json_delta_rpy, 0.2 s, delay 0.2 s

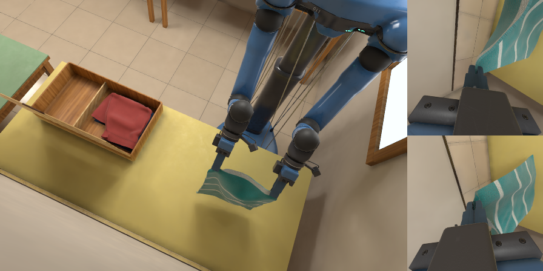R 677 -184 520, 70 -2 -72, -72 3 -70, 5. L 683 40 519, 69 -2 -72, -72 2 -69, 3. Base. Camera 957 -205 1403, -39 -7 -92, -38 92 9

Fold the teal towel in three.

{"right": {"position": {"x": 0.1, "y": -0.4, "z": -11.3}, "grip": 0.00}, "left": {"position": {"x": 0.2, "y": 0.1, "z": -11.3}, "grip": 0.00}}
